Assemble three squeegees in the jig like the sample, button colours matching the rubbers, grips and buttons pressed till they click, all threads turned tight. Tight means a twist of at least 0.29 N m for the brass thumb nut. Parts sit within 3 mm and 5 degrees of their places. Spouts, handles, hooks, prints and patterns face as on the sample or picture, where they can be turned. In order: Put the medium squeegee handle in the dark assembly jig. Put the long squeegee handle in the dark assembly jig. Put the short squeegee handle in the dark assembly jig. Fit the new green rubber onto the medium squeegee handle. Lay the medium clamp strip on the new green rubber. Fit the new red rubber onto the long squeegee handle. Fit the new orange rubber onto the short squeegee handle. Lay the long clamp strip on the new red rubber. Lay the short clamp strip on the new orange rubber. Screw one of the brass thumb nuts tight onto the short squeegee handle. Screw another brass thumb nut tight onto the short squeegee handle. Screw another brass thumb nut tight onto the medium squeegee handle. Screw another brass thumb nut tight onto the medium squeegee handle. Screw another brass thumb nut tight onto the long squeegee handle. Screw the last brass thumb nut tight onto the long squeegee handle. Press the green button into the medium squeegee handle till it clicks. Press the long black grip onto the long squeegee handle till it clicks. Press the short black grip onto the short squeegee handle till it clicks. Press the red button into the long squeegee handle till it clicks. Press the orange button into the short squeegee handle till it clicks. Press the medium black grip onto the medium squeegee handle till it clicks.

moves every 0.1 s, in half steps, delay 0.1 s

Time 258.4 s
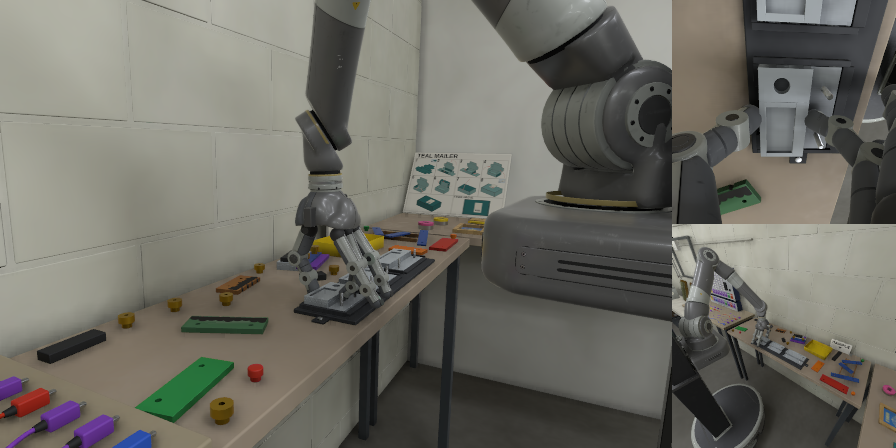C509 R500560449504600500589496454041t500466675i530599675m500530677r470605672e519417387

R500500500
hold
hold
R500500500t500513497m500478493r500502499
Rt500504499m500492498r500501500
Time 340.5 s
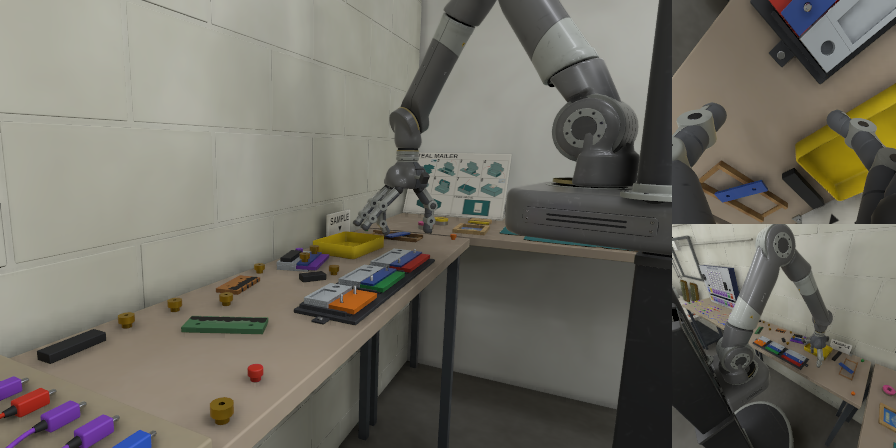C509 R549550557499600500403499477097t500432676i530624657m500552678r470624657e587405503

R510502619503570501500t500510500m500488500
R509502617503572501500t500510500m500488500
R509502617501572502500t500510500m500488500
R509504612501568502500t500510500m500495500
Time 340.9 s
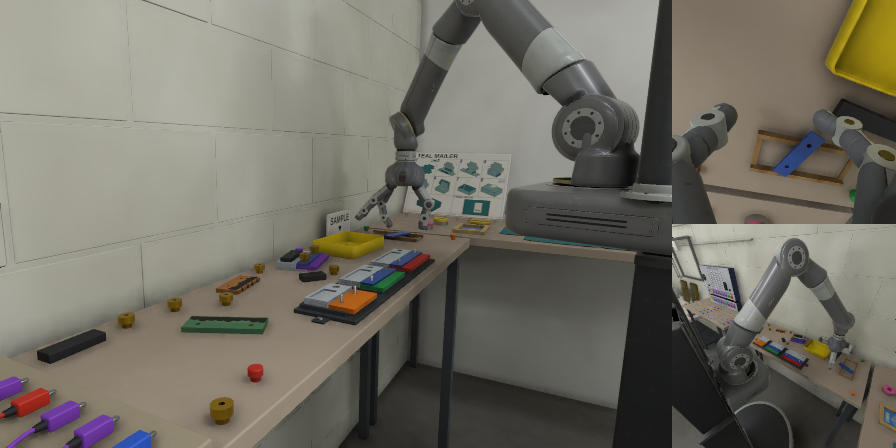C509 R552551583499600500405499532071t500443676i530624657m500538678r470624657e582413514

R508506599501560502500t500511500m500495500
R506508582501550502500t500512500m500496500
R504510560503536501500t500512500
R503516537503522501500t500512500
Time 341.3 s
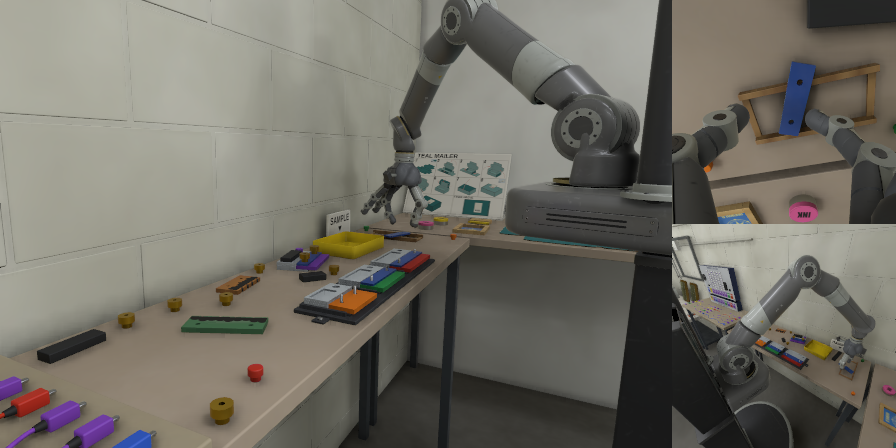C509 R553552604499600500428499569052t500455676i530624657m500531678r470624657e577425525

R501518518503510501500t500501500m500498500
R501520506t500507498i500498502m500488497r500498502
R500512500t500504500i500501500m500501500r500501500
R501504497500500500500t500505500m500503501
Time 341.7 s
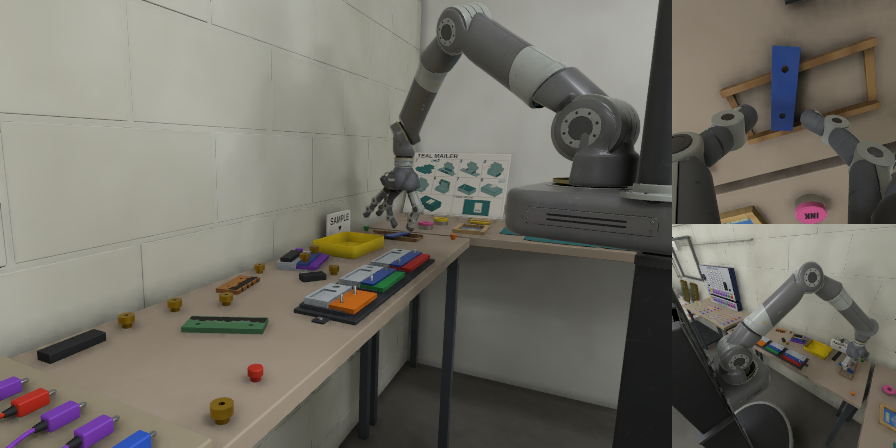C509 R554556607499600501433498574038t500463676i530624657m500524677r470624657e575429529

Rt500504500
R500500500t500507498i500496503m500489497r500497503
R500502500t500502500i500499500m500501500r500499500
R500512500
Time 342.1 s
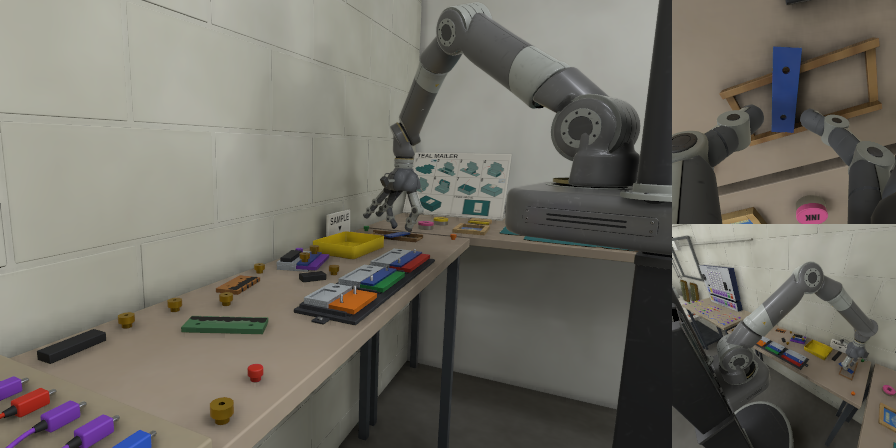C509 R554556607499600501433498575032t500469675i530623658m500524677r470624658e575430529

R500522500r500502498
R501526502r500503497
R501524502i500501500r500503497e491514505
R500514500i500500501r500505496
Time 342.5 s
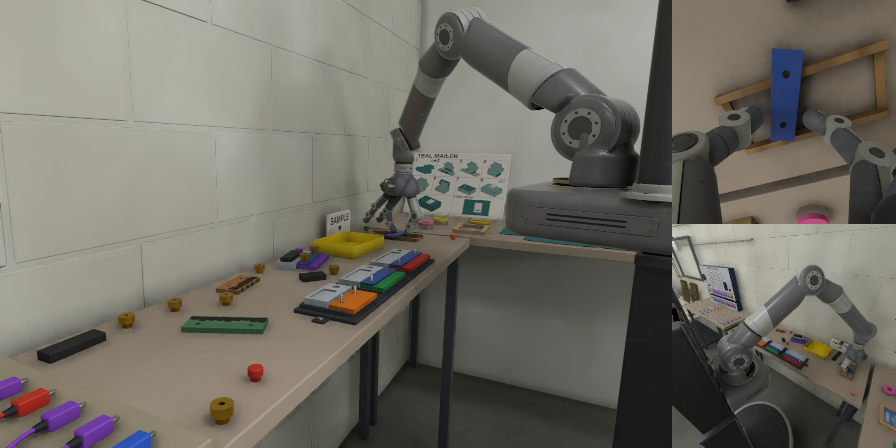C509 R554560607499600501433499575038t500468676i530624657m500529678r470621660e575432530

Ri500500501
Rr500505496
hold
Rt500504500m500496500
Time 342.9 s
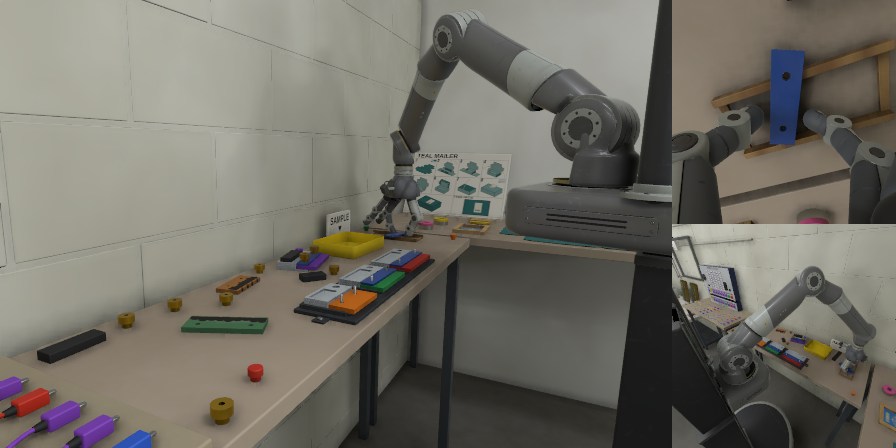C509 R554562607499600501433498575038t500468676i530624658m500530678r470624658e574433530

Rt500511500m500489500
Rt500503500i500500499m500495499r500499501
Rt500502500i500502498m500498500r500499500
Rt500501500i500502498m500498500
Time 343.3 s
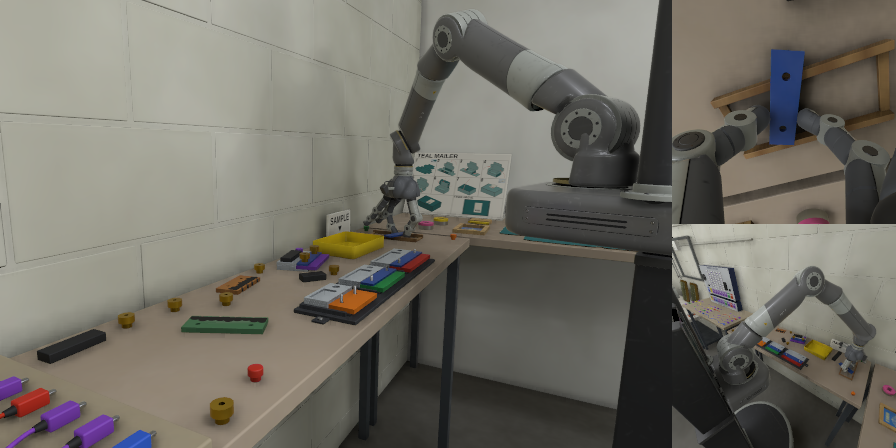C509 R554562607499600501433498575026t500474676i530621660m500523678r470625657e574433530

Rt500505499i500502498m500493499r500497502
Ri500497503m500492498r500494505
Rt500505499i500494505m500492498r500493505
R500498500t500505499i500494505r500492506
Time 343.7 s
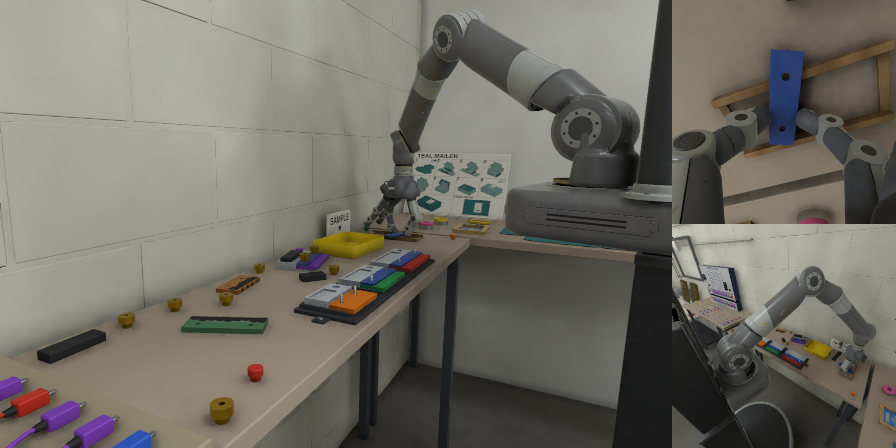C509 R554562607499600501433498575024t500475676i530619662m500521678r470620661e574433530

R500488500i500494504r500492506
R499474498i500496503
R497456486i500497502r500493505
R492444470500498500500i500495503r500492505
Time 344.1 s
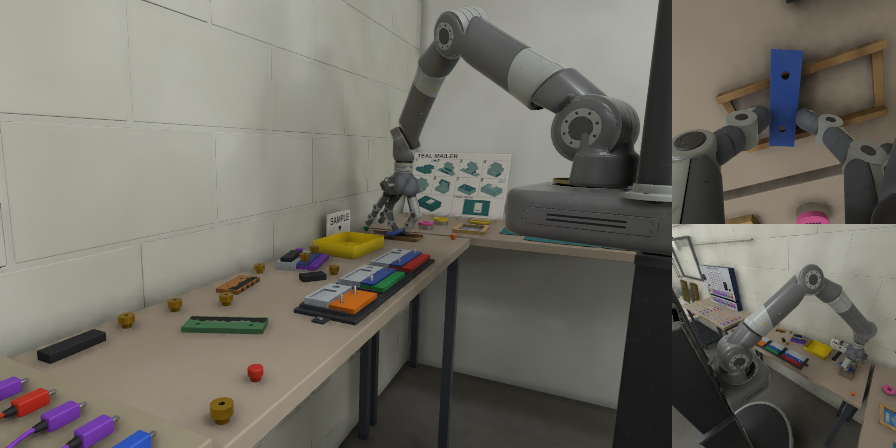C509 R554558607499600501433498575023t500475676i530613667m500521678r470611667e574431529

R484450440500496500500i500497502r500492505
R477468412498494501500i500497502r500493504
R472484394497492499500i500496502r500495503
R470494388497492499500i500497502
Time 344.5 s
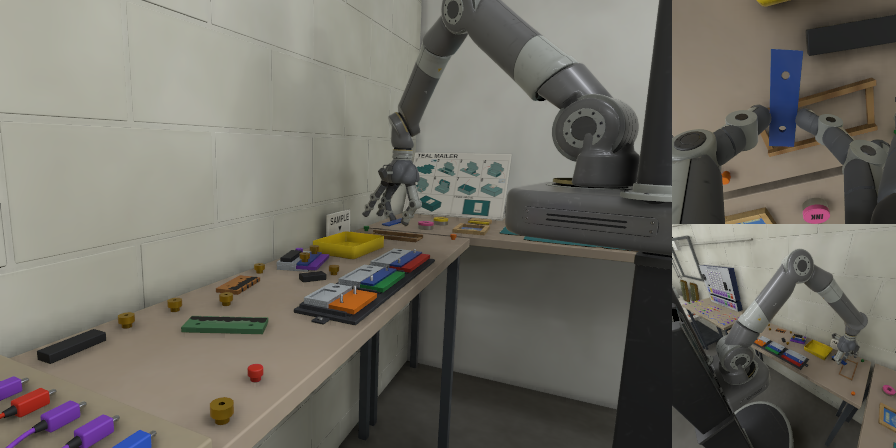C509 R550550595498600501431498573023t500475676i530609669m500521678r470603672e576421519

R469500386497492499500
R470500383497492499500i500497501
R470500383498492501500i500499500
R469500386498494501500i500499500
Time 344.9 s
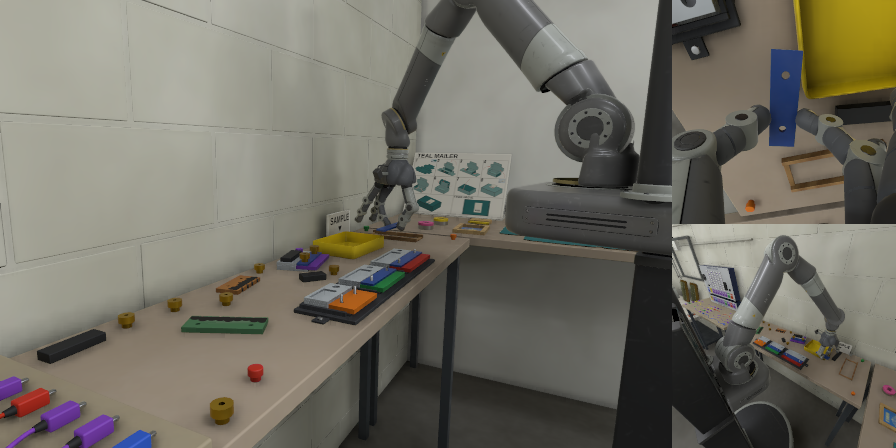C509 R543549566498600500426498568023t500475676i530604672m500521678r470600674e576412505

R469500386497494499500i500496502e501476442
R469500386497492499500e501480442
R470500383497492502500
R470498383497492502500
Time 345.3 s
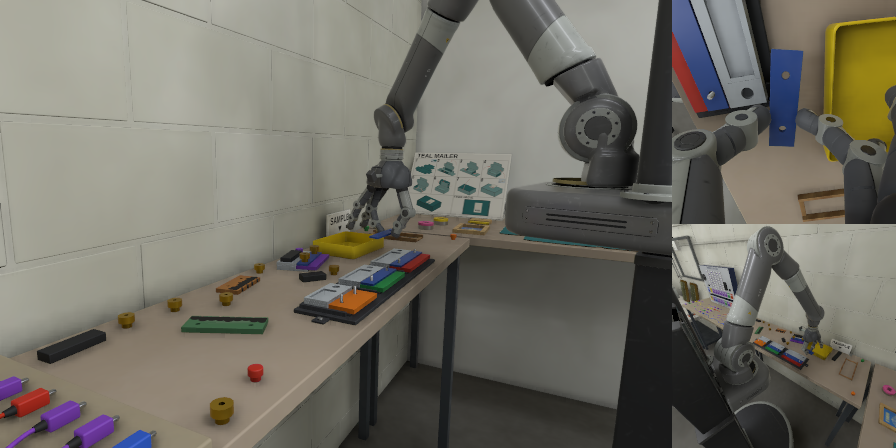C509 R536549540498600499423498563023t500475676i530601674m500521678r470600674e577406492

R469498386497492499500
R468500384497492499500
R468500384498492501500
R471500385498492501500
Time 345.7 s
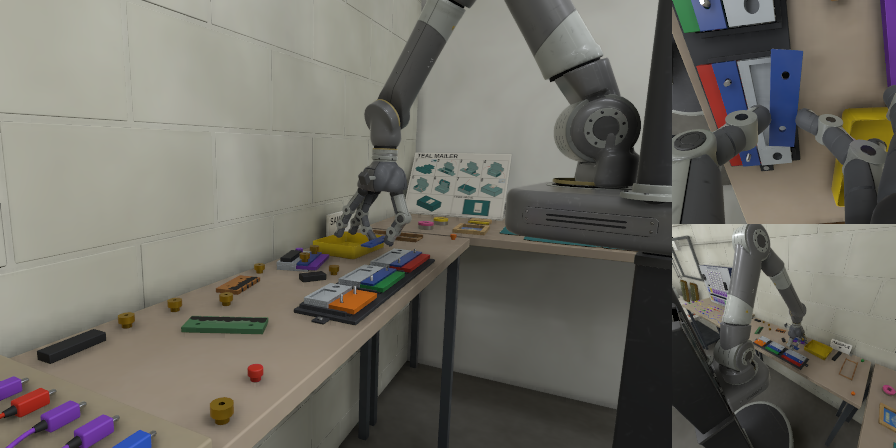C509 R529549518497600498420499559023t500475676i530600674m500521678r470600674e579402481

R469498386498492501500
R471500385497492502500
R471500385497492502500
R469500386498492501500
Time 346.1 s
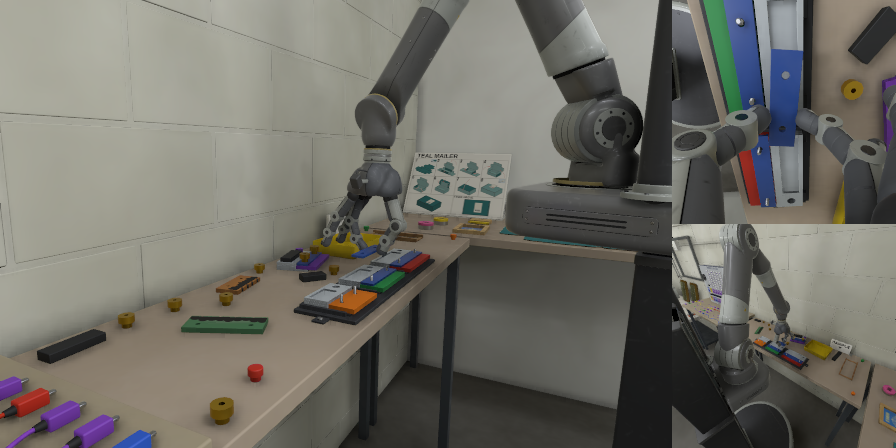C509 R522549489496600497416499554023t500475676i530600674m500521678r470600674e580401471

R469500386498492501500
R469500386498492501500
R472500391498494501500e489508453
R474504402497494502500e489510456
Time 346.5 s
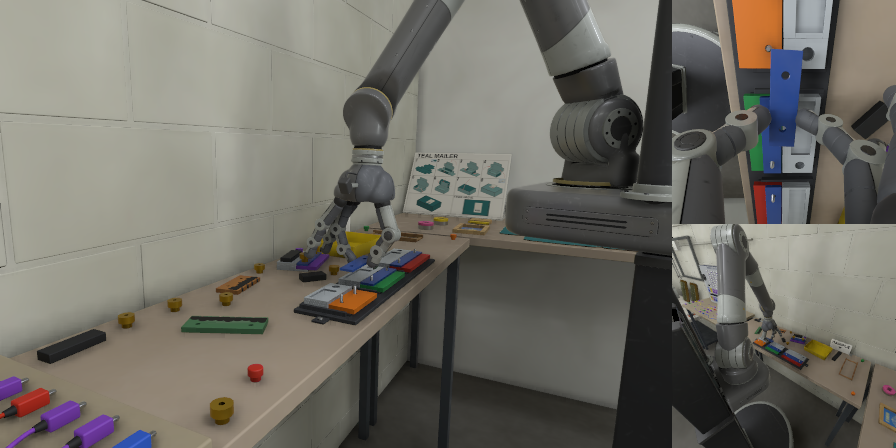C509 R515549464496600497413498549023t500475676i530600674m500521678r470600674e578402461

R481510423497494502500e487512469
R487514450498496501500e485512481
R493518476
R497520495
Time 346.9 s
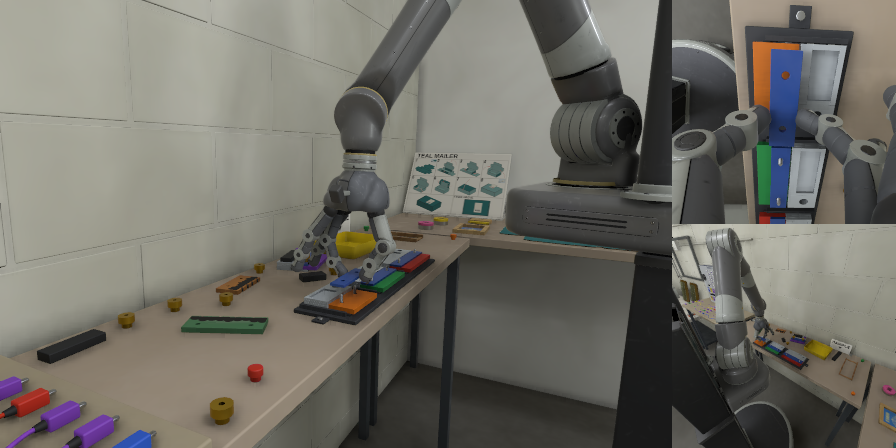C509 R511552449496600496411498546023t500475676i530600674m500521678r470600674e575404453

R500512500
hold
hold
hold
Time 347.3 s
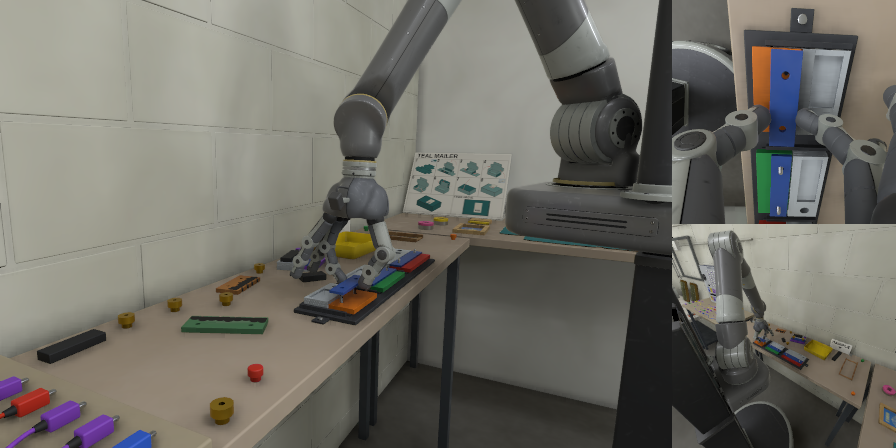C509 R511554448496600495411498546023t500475676i530600674m500521678r470600674e573406453

R498504501500498507500
R500506500498498513500
R503506501
R501506502499500503500
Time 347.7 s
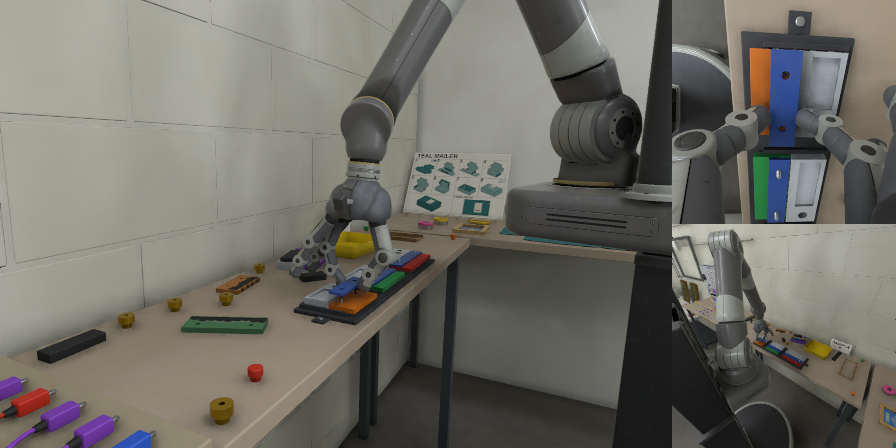C509 R511555448490599494411494545023t500475676i530600674m500521678r470600674e574405454

R498508501
R501506502
R500504500
hold
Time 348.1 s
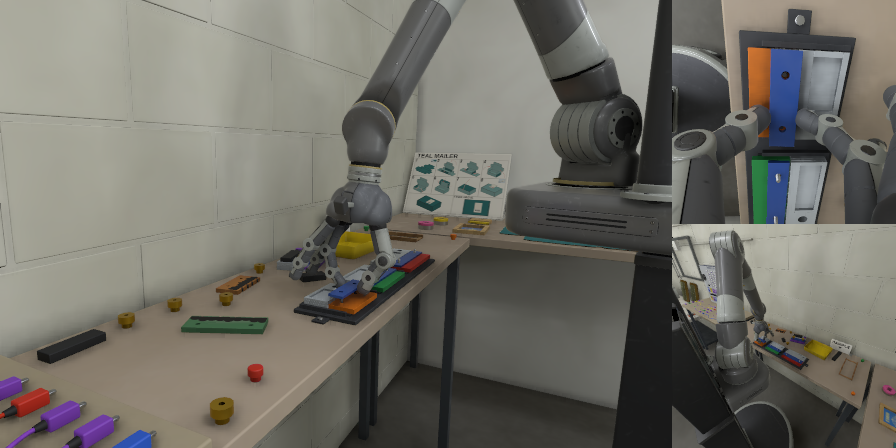C509 R511556449490599494411494545023t500475676i530600674m500521678r470600674e573406454

R502502499
hold
R503502501
R500504500
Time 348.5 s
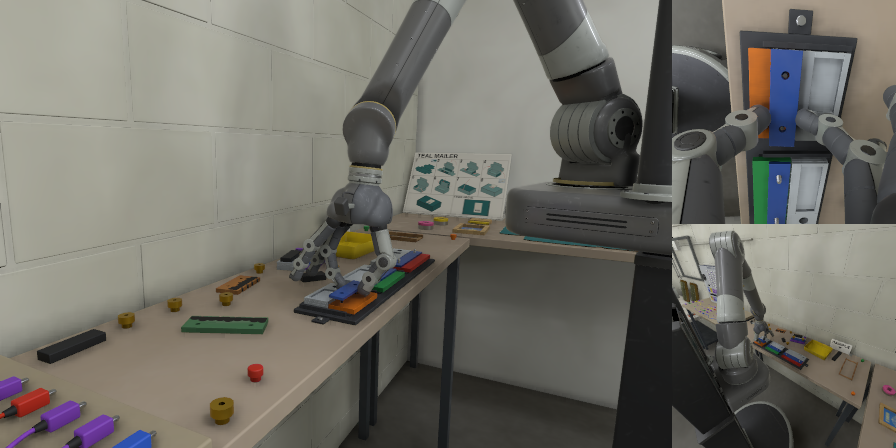C509 R511557448490599494411493545023t500475676i530600674m500521678r470600674e573406454

hold
R501504502500500500500
hold
hold
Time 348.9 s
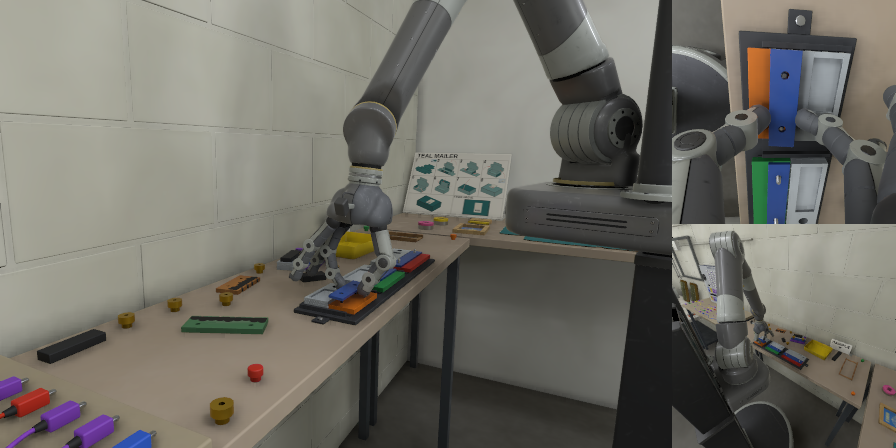C509 R511557448489599494411493545023t500475676i530600674m500521678r470600674e573406454

hold
Rt500504499m500496499
Rt500501500m500499500
Rt500499500m500501500
Rt500498500m500502500
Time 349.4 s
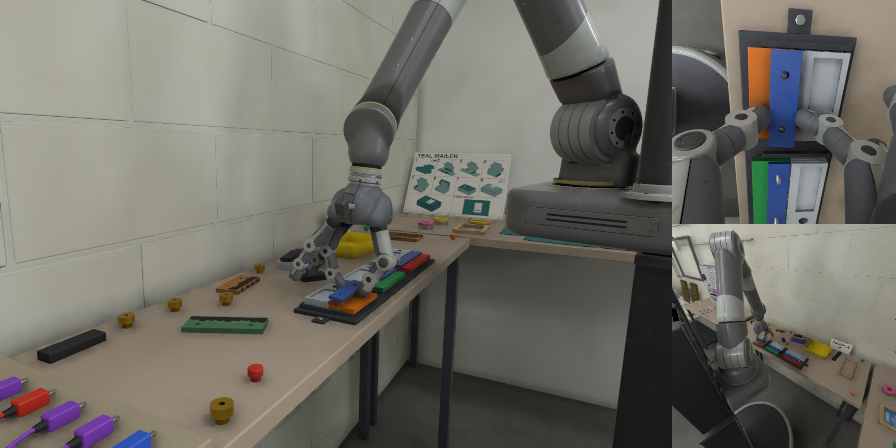C509 R511557449489599494411493545024t500474676i530600674m500521678r470600674e573406454

Rt500496500m500504500
R500502500
Rt500496500m500505501
hold
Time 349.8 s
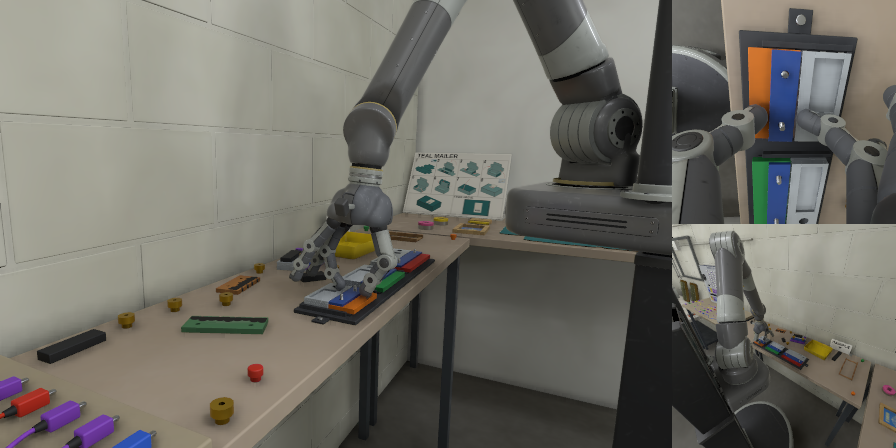C509 R511557448489599494411493545029t500471676i530600674m500523677r470600674e573406454

R500498500m500504501
R500486500m500504501
R500472500t500501500i500503498r500503498
R500466500i500514492m500501500r500513492
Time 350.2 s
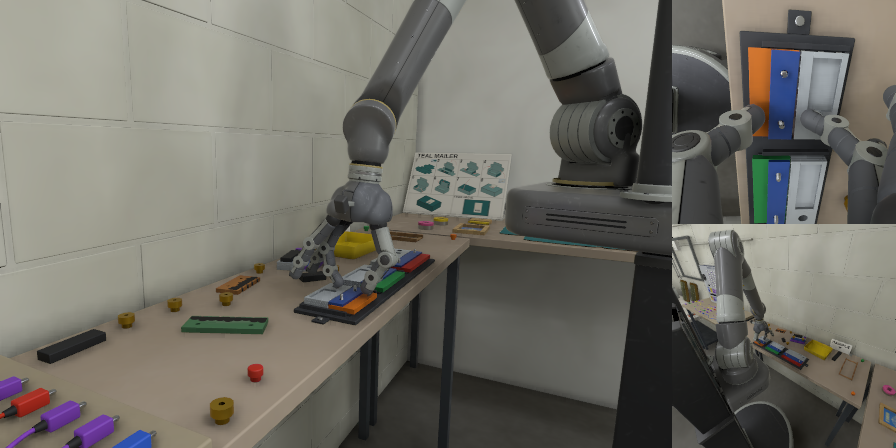C509 R511555449490599494411493545035t500469676i530600674m500527678r470600674e574405454

R500470500i500518489r500516490
R500482500i500516489r500517488
Ri500511491m500499500r500512491
Ri500507494r500508493
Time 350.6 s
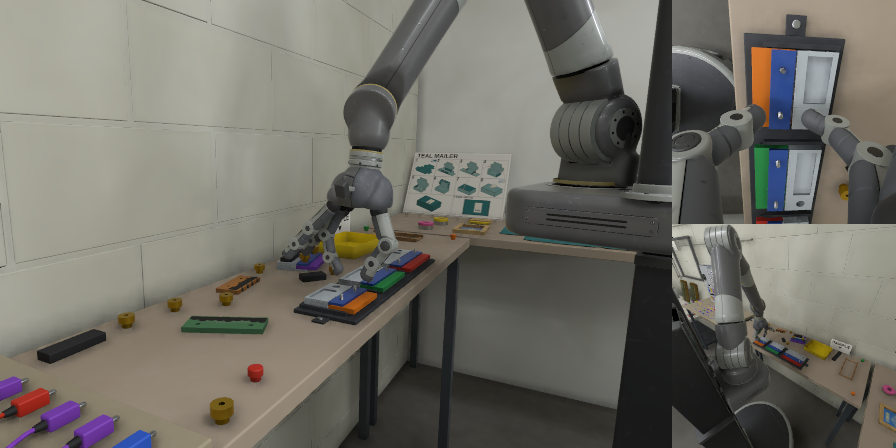C509 R511550448489599494411493545035t500470676i530618663m500528678r470618663e578403455

Ri500505496r500505496
Rm500501500
R500494500i500501499m500501500
R498488497500496500500
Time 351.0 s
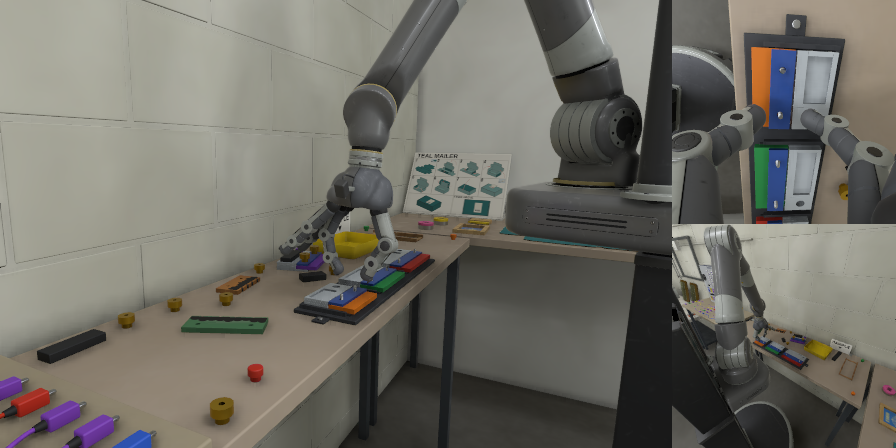C509 R511550448490599494411493545034t500470676i530624657m500527678r470624657e578403455

R494488485503486501500
R489494472503472501500i500503497
R481498455504456500500
R476502442506442499500
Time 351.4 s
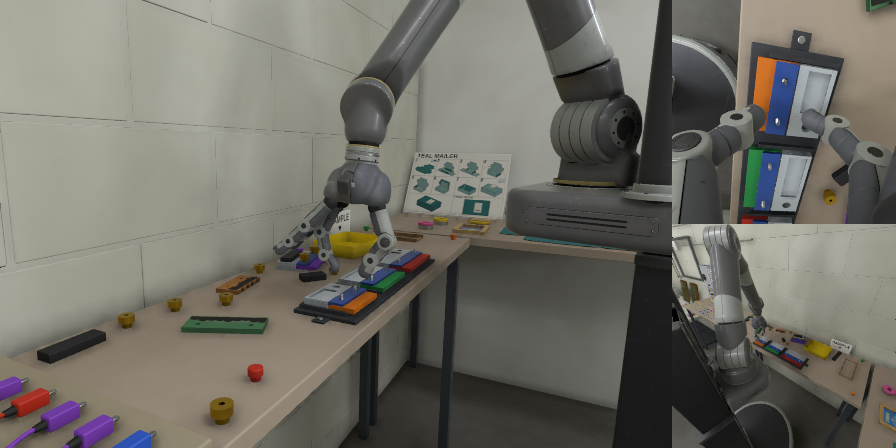C509 R509548444490599494405492530035t500470676i530622659m500528678r470624657e579402454

R472502426507428500500
R467504415507420500500
R464504412505416501500
R464504412505414501500
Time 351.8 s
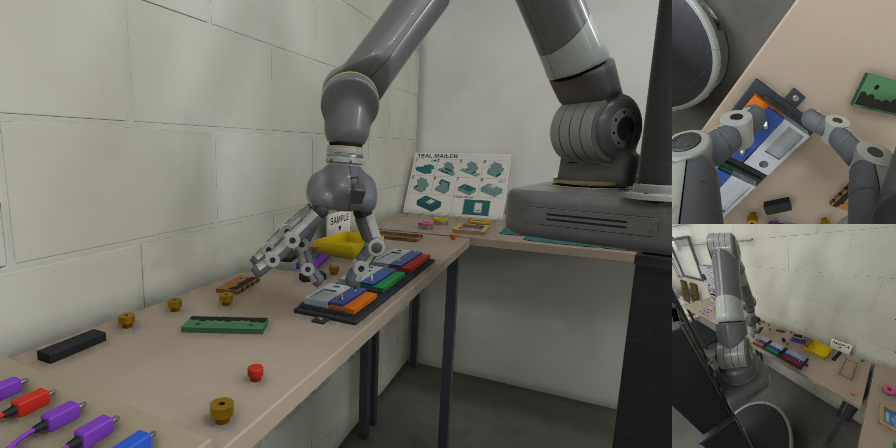C509 R502548427494600496404493474035t500470676i530622659m500528678r470624657e573406450

R464502412504414500500
R465504411504416500500e459536477
R465504414503416501500e460540475
R465504414503414501500
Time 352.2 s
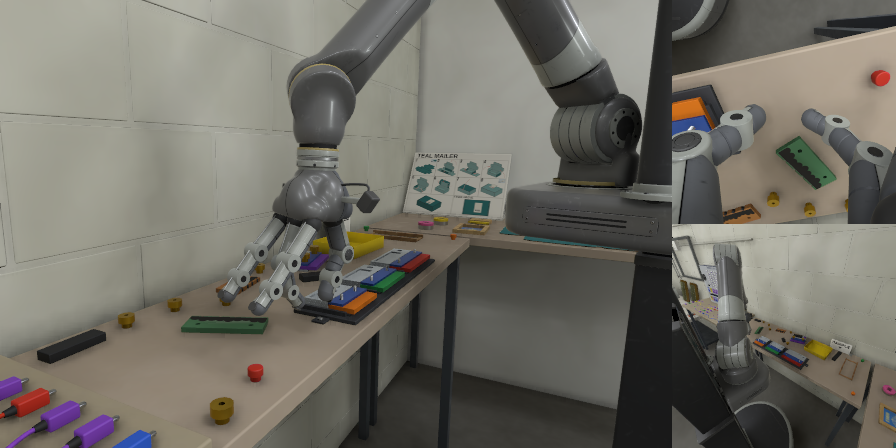C509 R495549410496600496434495425035t500470676i530622659m500528678r470624657e563414446

R464504412502414499500
R465504411500414500500
R464504412500414500500
R465504414500414500500
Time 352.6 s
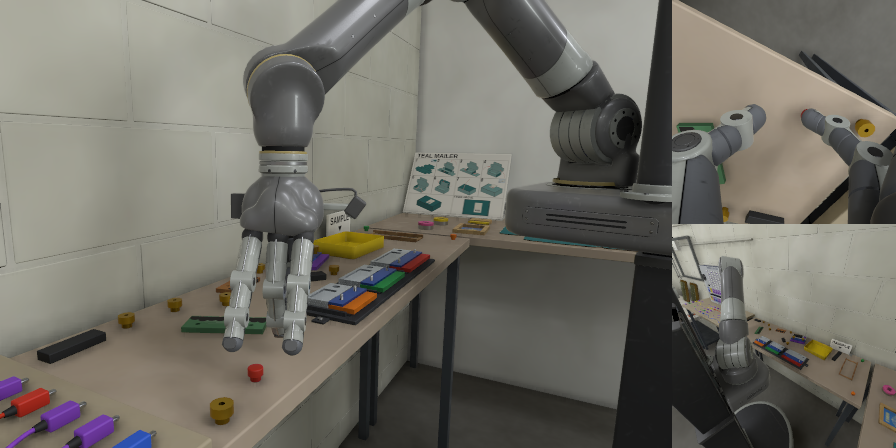C509 R486550388500600497503497400035t500470676i530622659m500528678r470624657e553425441

R465504414497414499500
R466504416497418499500
R469506426498426501500
R475508436498438501500
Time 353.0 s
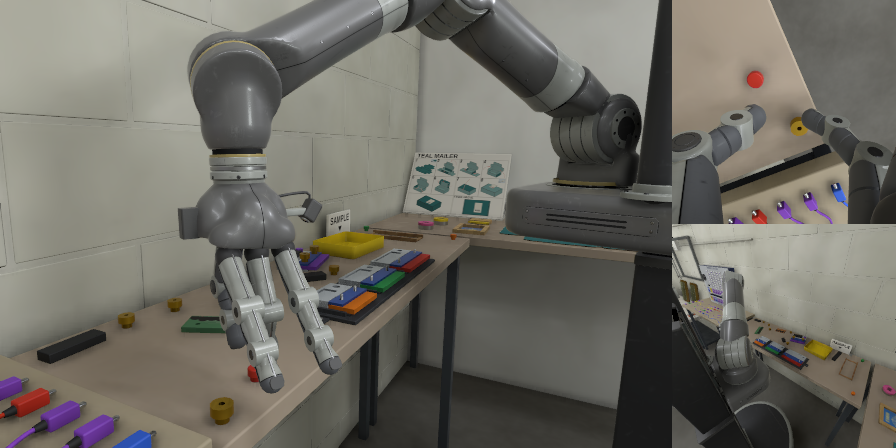C509 R478551370504600497563496422035t500470676i530622659m500528678r470624657e544441434

R482512453497456499500
R488518470498470501500
R493520488498486501500
R500518496498496501500
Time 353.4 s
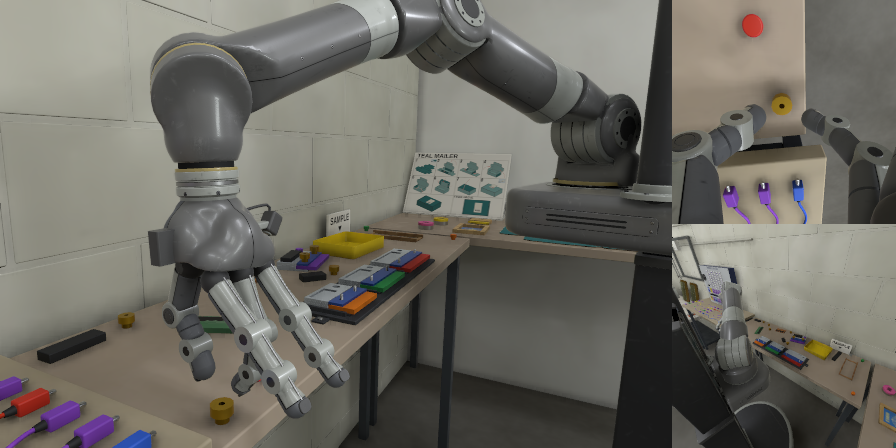C509 R475554361505600498583495444035t500470676i530622659m500528678r470624657e541455426

R500510500
hold
hold
R500502500
R500510500
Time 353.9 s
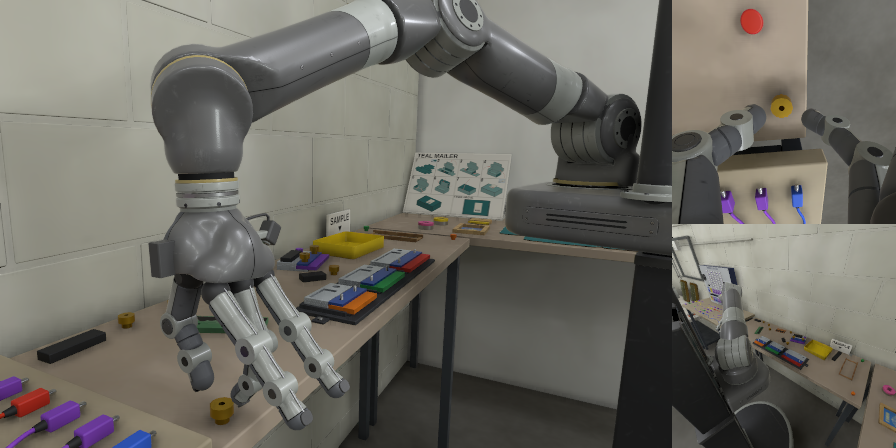C509 R475556360504600497584495446035t500470676i530622659m500528678r470624657e541456426

R500520500
R500526500
R500526500
R500514500
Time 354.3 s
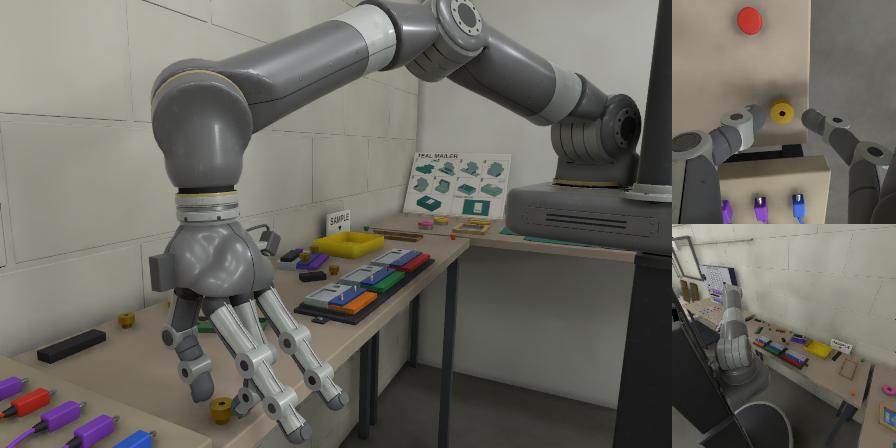C509 R475559360505600497584495446035t500470676i530622659m500528678r470624657e540458425

hold
hold
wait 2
Rt500506500i500502498m500495500
hold
